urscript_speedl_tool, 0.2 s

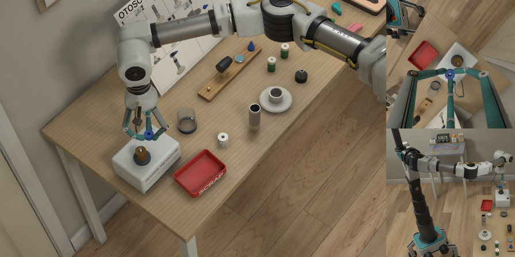R -200 1395 964, 0 100 0, -85 0 53, 21, tips 0 -18 199, 14 7 199, -15 8 199. Base. Camera 2350, -5 82 57, 100 6 0

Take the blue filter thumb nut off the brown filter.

speedl(in_tool([-0.096, -0.020, 0.132, 0.03, -0.01, 1.43]), a=5)
rq_move(247)
set_thumb([0.000, 0.011, -0.003])
set_index([-0.007, 0.003, -0.004])
set_middle([0.005, -0.006, 0.000])
set_base([0.000, 0.000, 0.00])
